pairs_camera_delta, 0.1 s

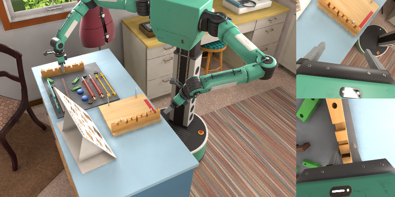R -612 -210 2129, 0 76 65, -36 -61 71, 28. L 126 34 1547, -43 45 78, 57 -54 62, 110. Base. Camera 1267, 0 -76 -65

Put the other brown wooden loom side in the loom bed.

R: position x=+0 y=-1 z=+0 grip=-28 | L: position x=+0 y=+0 z=+0
